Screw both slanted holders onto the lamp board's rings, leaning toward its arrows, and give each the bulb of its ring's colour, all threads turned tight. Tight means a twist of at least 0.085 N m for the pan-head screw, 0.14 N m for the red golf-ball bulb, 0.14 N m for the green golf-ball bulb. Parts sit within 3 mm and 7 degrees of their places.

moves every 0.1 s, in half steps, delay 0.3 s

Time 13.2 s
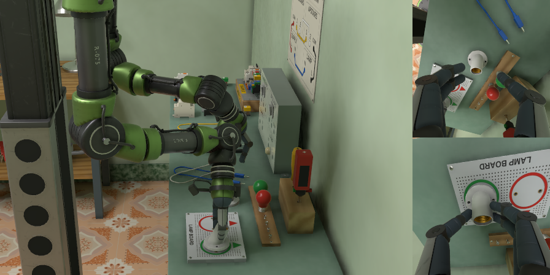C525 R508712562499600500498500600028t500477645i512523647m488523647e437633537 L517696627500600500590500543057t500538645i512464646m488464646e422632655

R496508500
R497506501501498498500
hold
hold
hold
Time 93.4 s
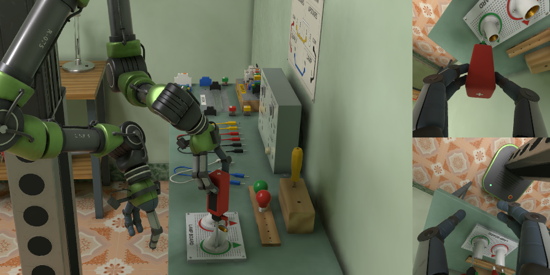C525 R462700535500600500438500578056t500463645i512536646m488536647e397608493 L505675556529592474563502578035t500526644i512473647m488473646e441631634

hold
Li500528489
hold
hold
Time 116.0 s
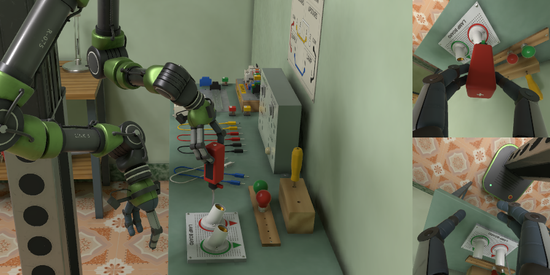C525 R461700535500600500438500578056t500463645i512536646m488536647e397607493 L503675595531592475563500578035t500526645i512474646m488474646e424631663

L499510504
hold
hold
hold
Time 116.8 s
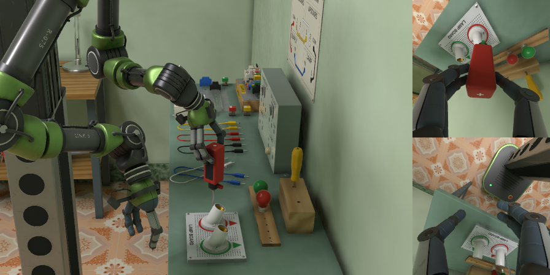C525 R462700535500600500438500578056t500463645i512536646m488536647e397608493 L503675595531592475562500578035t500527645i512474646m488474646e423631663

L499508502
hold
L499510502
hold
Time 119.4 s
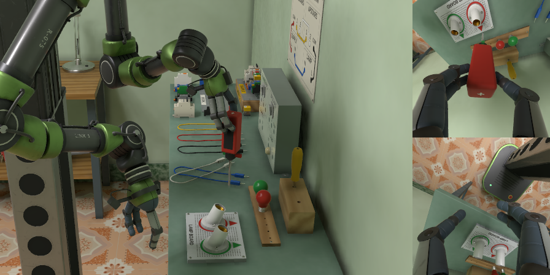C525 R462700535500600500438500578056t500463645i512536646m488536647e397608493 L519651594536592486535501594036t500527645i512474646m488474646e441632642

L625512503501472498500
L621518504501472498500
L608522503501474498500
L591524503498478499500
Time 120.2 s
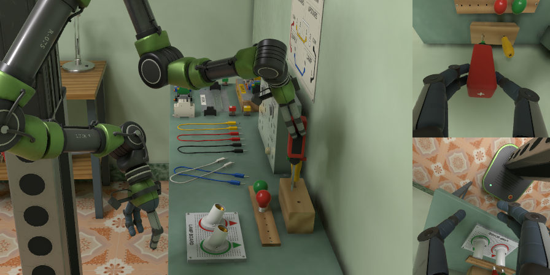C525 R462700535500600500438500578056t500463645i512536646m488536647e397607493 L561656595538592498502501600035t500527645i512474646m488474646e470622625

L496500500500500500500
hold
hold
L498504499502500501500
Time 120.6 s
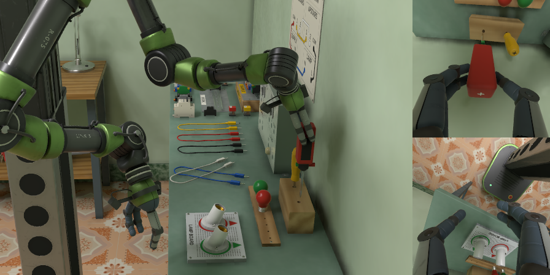C525 R462700535500600500438500578056t500463645i512536646m488536647e397607492 L563659595539592500499501600035t500527645i512474646m488474646e471622625

L498510499
L496514499503500499500
L496514500
L495518502
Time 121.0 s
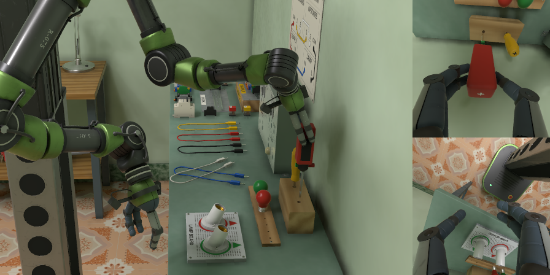C525 R462700535500600500438500578056t500463645i512536646m488536647e397608493 L563660594538592500499500600035t500527645i512474646m488474646e471622624

L497522503500498500500
L499534504
L499544502
L497550501
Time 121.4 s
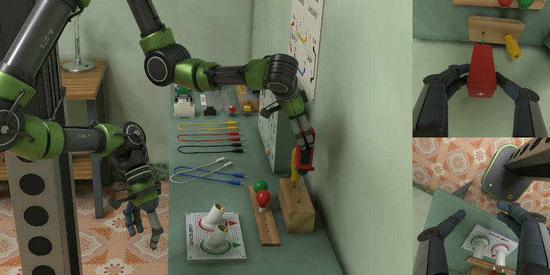C525 R462700535500600500438500578056t500463645i512536646m488536647e397607493 L563663594539592501499499600035t500527645i512474646m488474646e471622624

L497552501
L497544503
L497534503
L497524503
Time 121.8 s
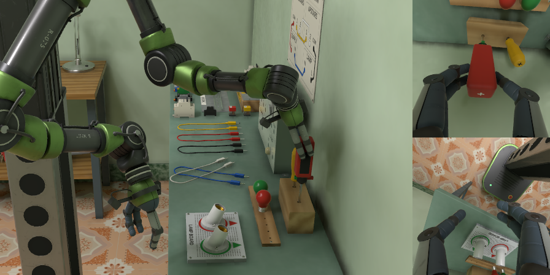C525 R462700535500600500438500578056t500463645i512536646m488536647e397608493 L563672594538592502498499600035t500527645i512474646m488474646e471622624

L497516501
hold
L497500501
hold
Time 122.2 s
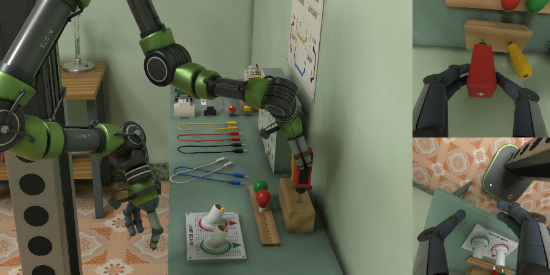C525 R462700535500600500438500578056t500463645i512536646m488536647e397607493 L563678594539592502498499600035t500527645i512474646m488474646e471622624

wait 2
L497498501t500478493i500521493m500520493
Lt500492498i500507498m500507498
Lt500501500i500499500m500499500
Lt500502500i500498500m500498500
Lt500503500i500497500m500497500
Lt500503500i500496500m500496500
Lt500509500i500491500m500492500
Lt500507500
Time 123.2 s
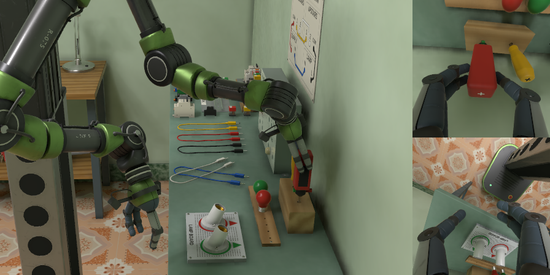C525 R462700535500600500438500578056t500463645i512536646m488536647e397608493 L563679594539592502498499600041t500530645i512472646m488472646e471622624

Lm500494500
hold
hold
hold
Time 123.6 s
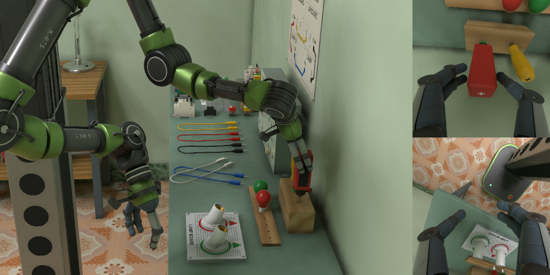C525 R462700535500600500438500578056t500463645i512536646m488536647e397608493 L563679594539592501498499600055t500537645i512465646m488465646e471622624

hold
hold
hold
L497498503
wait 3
L486472503t500498500i500501500m500501500
L475444503498498499500t500493499i500505500m500505500
L461412506490484492500t500497500i500502500m500502500
L451398515479466483500t500493499i500506499m500506499
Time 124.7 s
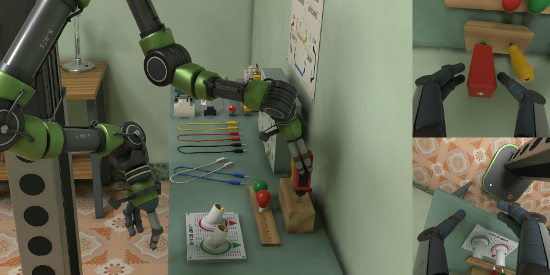C525 R462700535500600500438500578056t500463645i512536646m488536647e397608493 L563679594539592502498499600058t500538645i512463646m488463646e470622625

L443400538460448465500t500502500i500499500m500499500
L437414564443438452500t500503501
L430446587434428453500t500504501
L426476596431420463500
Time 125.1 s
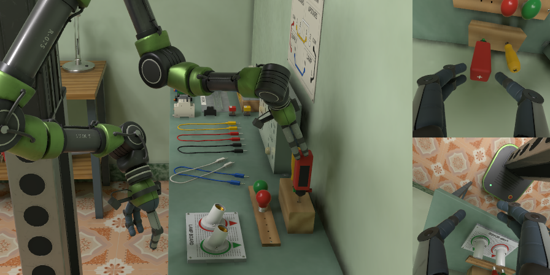C525 R462700535500600500438500578056t500463645i512536646m488536647e397608493 L557664595544590499486508599047t500532645i512468646m488467646e463626629

L435514586431408480500
L448542568429400494500
L467572545434394511500
L480594531441390526500
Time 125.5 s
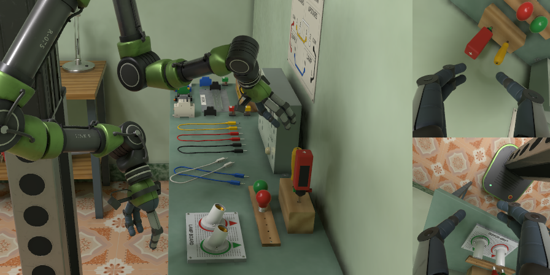C525 R462700535500600500438500578056t500463645i512536646m488536647e397608493 L546655609568573493454550574053t500536646i512465646m488465646e444632644

L488612521453390540500
L492620516462392548500
L494620515472398549500
L494616515478406545500
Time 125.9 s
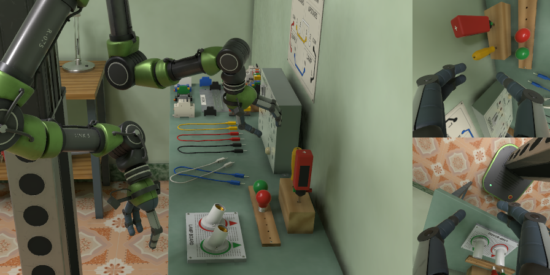C525 R462700535500600500438500578056t500463645i512536646m488536647e397608493 L540668617563577507423563509053t500536646i512465646m488465646e443633646

L492600514481422531500
L491580512484438513500
L491548507489462502500
hold
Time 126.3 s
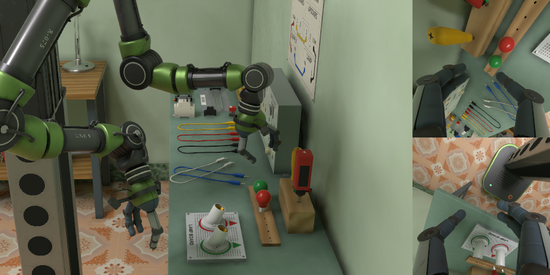C525 R462700535500600500438500578056t500463645i512536646m488536647e397608493 L538690620529593522421537451053t500536646i512465646m488465646e455630643

L495504502498494499500
hold
hold
L502520501
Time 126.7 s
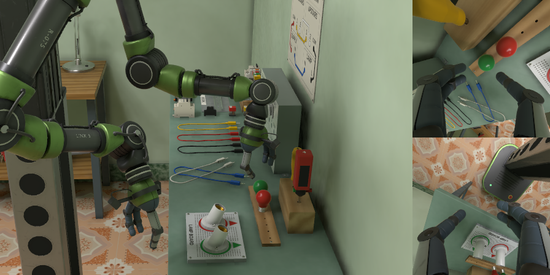C525 R462700535500600500438500578056t500463645i512536646m488536647e397608493 L537698621521595522433531432053t500536646i512465646m488465646e454631644

L502544501499502497500t500496499i500503500m500502500
L502564501t500499500i500501500
L503568503t500496500i500503500m500502500
L506560507t500501500i500500501m500500501
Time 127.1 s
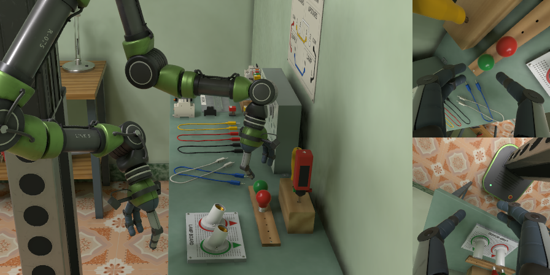C525 R462700535500600500438500578056t500463645i512536646m488536647e397608493 L537700621521595522433531432053t500536646i512465646m488465646e455630644

L507548509t500501500i500499500
L506528507i500499500
L500514504
L499502502
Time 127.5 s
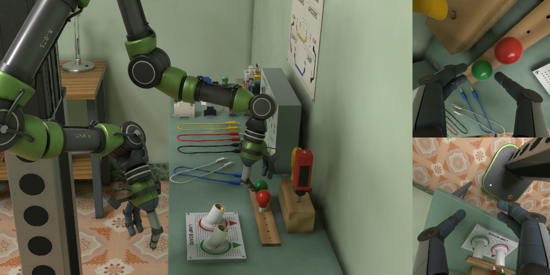C525 R462700535500600500438500578056t500463645i512536646m488536647e397608493 L538711622522595522433531432050t500533645i512467647m488466647e458630643

hold
hold
hold
hold
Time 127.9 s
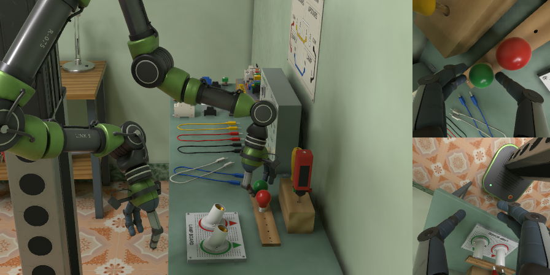C525 R462700535500600500438500578056t500463645i512536646m488536647e397608493 L539714622522595522433531432051t500534645i512466647m488466647e459629643

L500500500
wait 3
Lt500496500i500504500m500505499
Lt500495500i500505500m500506499
Lt500495500i500505500
Lt500495500i500505500m500505500
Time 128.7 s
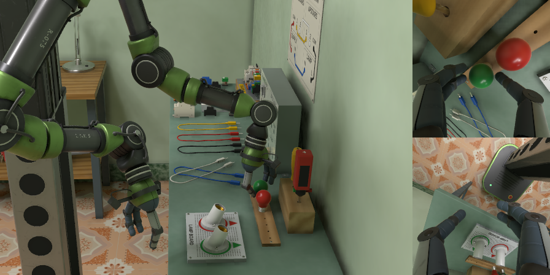C525 R462700535500600500438500578056t500463645i512536646m488536647e397608493 L539714622522595522433531432050t500534645i512467647m488467647e459629643

Lt500495500i500505500m500504500
Lt500501500i500505500m500499500
Lt500498500i500502500m500501500
Lt500494498i500504499m500505499
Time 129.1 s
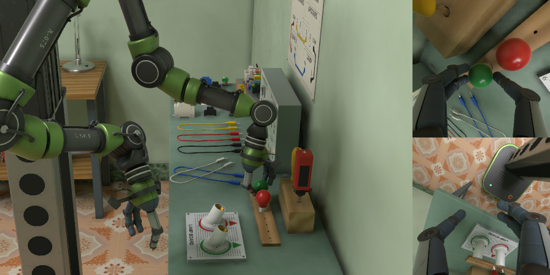C525 R462700535500600500438500578056t500463645i512536646m488536647e397608493 L539714622522595522433531432039t500529646i512472647m488472647e459629643

Lt500489497i500506498m500508498
Lt500491498i500505498m500506499
L497494501i500506498m500506499
L497478501500498500500
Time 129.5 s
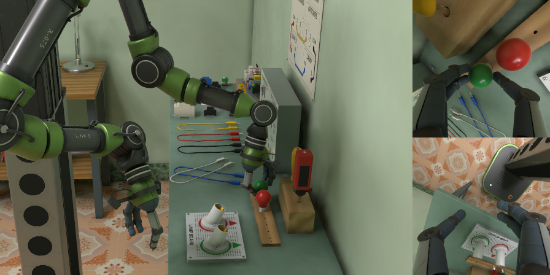C525 R462700535500600500438500578056t500463645i512536646m488536647e397608493 L539714622522595522433531432038t500528645i512473647m488472646e459629643

L496460499501492503500
L490448492505470508500
L481442482512446513500t500492498i500507499m500507499
L466432465514428518500
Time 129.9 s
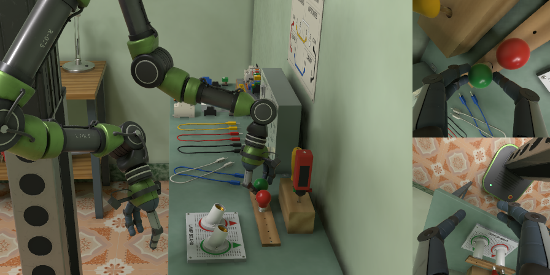C525 R462700535500600500438500578056t500463645i512536646m488536647e397608493 L539711622522595522434531431038t500527645i512473646m488472647e458630643

L452422452515420521500t500491498m500508498
L445424442517414522500t500490498i500508498
L447434439519410522500t500489497i500509498m500509498
L451450432518408524500
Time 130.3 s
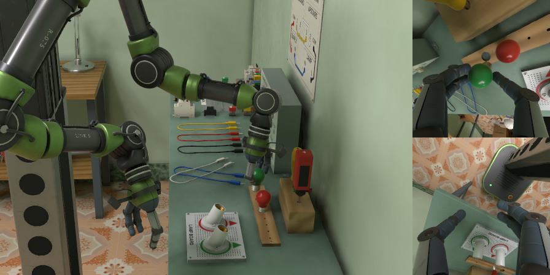C525 R462700535500600500438500578056t500463645i512536646m488536647e397608493 L534700617502594534460532414037t500527645i512473647m488472647e459629641

L456464425517408524500
L460478416517408524500
L462490410517412522500
L462496399514428518500
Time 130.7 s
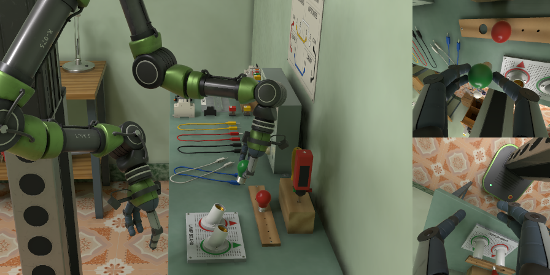C525 R462700535500600500438500578056t500463645i512536646m488536647e397608493 L525690605470588536505540408037t500527645i512474647m488472647e462628637

L461500391510450513500
L464504383504472506500
L474510378
L495520386
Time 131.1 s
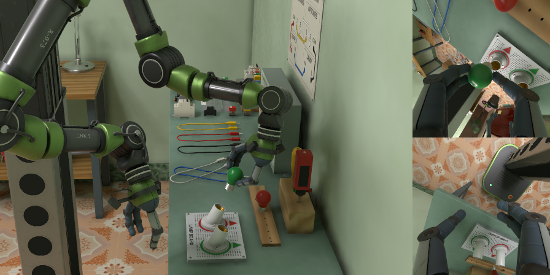C525 R462700535500600500438500578056t500463645i512536646m488536647e397608493 L518689588446580525539550423037t500527645i512474647m488472647e467625630

L511528404
L514534435
L506536464
L497526486
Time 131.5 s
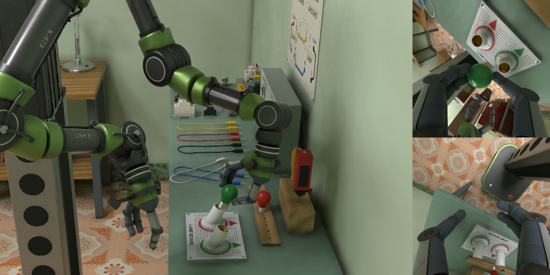C525 R462700535500600500438500578056t500463645i512536646m488536647e397608493 L516692568444579523542552425037t500527645i512474647m488472647e473619619

hold
hold
hold
hold
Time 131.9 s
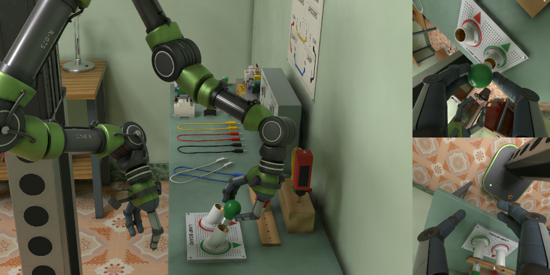C525 R462700535500600500438500578056t500463645i512536646m488536647e397608493 L517697562443579523542551425037t500527645i512474647m488472647e477615615

L497508501t500489497i500510497m500510497
L496518500t500488497m500511497
L491522501
L490520503
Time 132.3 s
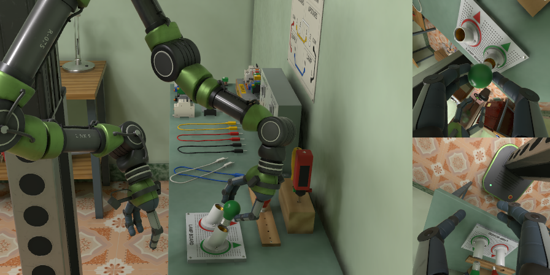C525 R462700535500600500438500578056t500463645i512536646m488536647e397608493 L516697562444580522542551425037t500527645i512474647m488472646e477615615

L490516503
L491512501
L493510502
L493508502497504501500
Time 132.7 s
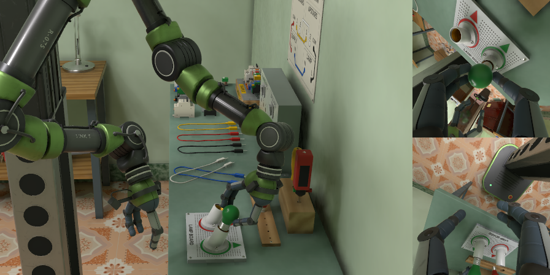C525 R462700535500600500438500578056t500463645i512536646m488536647e397608493 L515701562444580522542551425037t500527645i512474646m488473646e477614614

L495504502489524500500
L493502502477552500500
L491500501462584498500
L490500503451606498500
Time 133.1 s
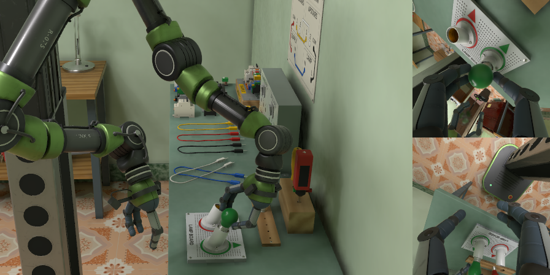C525 R462700535500600500438500578056t500463645i512536646m488536647e397608493 L515702562444580523539550422037t500528645i512474646m488473646e478614613

L490500503447620499500
L492500503445624498500
L492500505443626497500
L493502506442626499500
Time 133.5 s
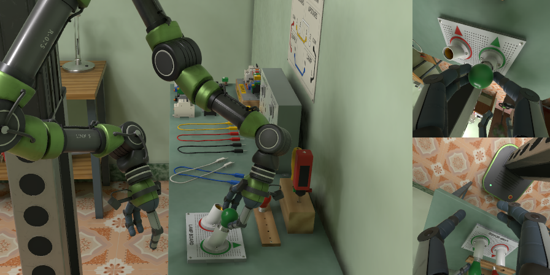C525 R462700535500600500438500578056t500463645i512536646m488536647e397608493 L515702562461587529489527404037t500528645i512475646m488474646e477614613

L495502509442626499500
L495502509442626499500
L496504509443626497500t500486496i500508498m500508498
L499504508445626498500
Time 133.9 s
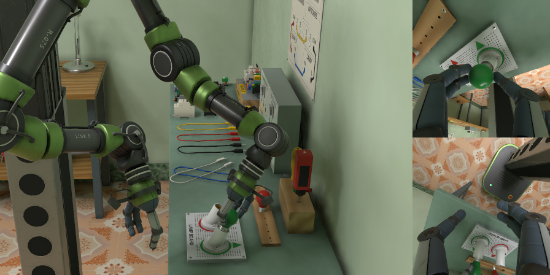C525 R462700535500600500438500578056t500463645i512536646m488536647e397608493 L514702562482596519424499434037t500528645i512475646m488474646e477615614

L499504508445626498500
L500504506445626498500
L502504507445626498500
L502504505446626496500
